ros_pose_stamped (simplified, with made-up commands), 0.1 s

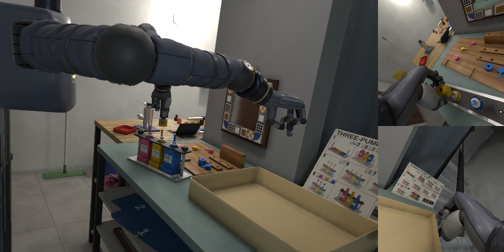R 688 -331 296, 43 1 -90, 90 -1 43, 0, tips 21 44 80, 18 47 124, 6 44 75, -10 40 66, -22 39 60. L 449 141 206, 0 0 -100, -21 -98 0, 27, tips 15 -26 124, 23 -67 125, 6 -67 125, -10 -43 57, -22 -42 51. Base. Camera 211 -1005 456, 28 93 -22, 96 -26 12
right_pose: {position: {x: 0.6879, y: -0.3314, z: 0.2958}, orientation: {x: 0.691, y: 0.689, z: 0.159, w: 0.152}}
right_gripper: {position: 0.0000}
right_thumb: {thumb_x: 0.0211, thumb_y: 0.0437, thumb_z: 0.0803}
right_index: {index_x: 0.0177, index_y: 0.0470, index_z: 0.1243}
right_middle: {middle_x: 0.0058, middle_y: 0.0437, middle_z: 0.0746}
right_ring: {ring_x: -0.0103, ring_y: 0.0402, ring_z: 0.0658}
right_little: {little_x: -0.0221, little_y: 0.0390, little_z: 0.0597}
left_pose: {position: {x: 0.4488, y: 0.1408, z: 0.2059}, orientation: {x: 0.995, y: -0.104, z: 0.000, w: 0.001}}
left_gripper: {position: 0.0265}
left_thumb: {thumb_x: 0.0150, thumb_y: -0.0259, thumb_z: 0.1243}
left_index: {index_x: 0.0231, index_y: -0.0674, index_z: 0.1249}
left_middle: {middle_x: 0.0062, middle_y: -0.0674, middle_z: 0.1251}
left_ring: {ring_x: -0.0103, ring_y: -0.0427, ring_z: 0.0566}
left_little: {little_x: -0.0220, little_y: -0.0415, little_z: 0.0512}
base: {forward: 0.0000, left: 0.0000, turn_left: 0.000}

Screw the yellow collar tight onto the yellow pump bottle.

right_pose: {position: {x: 0.6880, y: -0.3317, z: 0.2959}, orientation: {x: 0.691, y: 0.689, z: 0.159, w: 0.152}}
right_thumb: {thumb_x: 0.0211, thumb_y: 0.0439, thumb_z: 0.0800}
right_index: {index_x: 0.0175, index_y: 0.0477, index_z: 0.1248}
right_ring: {ring_x: -0.0103, ring_y: 0.0402, ring_z: 0.0657}
right_little: {little_x: -0.0225, little_y: 0.0383, little_z: 0.0600}
left_pose: {position: {x: 0.4490, y: 0.1413, z: 0.1791}, orientation: {x: 0.995, y: -0.104, z: 0.000, w: 0.000}}
left_gripper: {position: 0.0112}
left_thumb: {thumb_x: 0.0151, thumb_y: -0.0345, thumb_z: 0.1224}
left_index: {index_x: 0.0236, index_y: -0.0642, index_z: 0.1249}
left_middle: {middle_x: 0.0059, middle_y: -0.0619, middle_z: 0.1238}
left_ring: {ring_x: -0.0104, ring_y: -0.0428, ring_z: 0.0567}
left_little: {little_x: -0.0212, little_y: -0.0406, little_z: 0.0520}
